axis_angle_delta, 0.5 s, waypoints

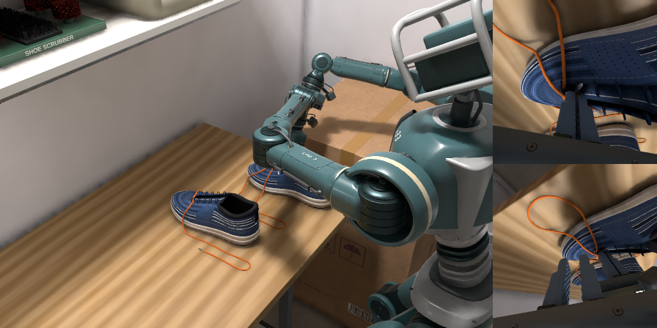R 561 -125 144, -1 60 -80, -99 12 10, 14. L 513 -1 91, 12 33 -94, -93 36 1, 2. Base. Camera -278 889 919, 59 -56 -57, -70 -71 -3

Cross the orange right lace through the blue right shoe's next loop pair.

right position: -0.1 0.0 0.1
left position: -0.1 -0.1 -0.2; rotation: -0.94 0.33 0.02 8.2; gripper: 0.0
base: 0.1 0.0 0.0
